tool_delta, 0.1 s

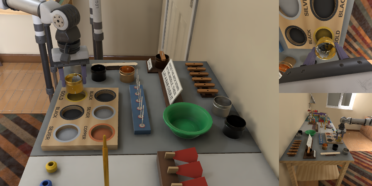R -205 464 720, 0 100 1, -95 0 -31, 58. Base. Camera 529, 3 57 82, 100 -5 0

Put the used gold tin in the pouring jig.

R519499499500501500496
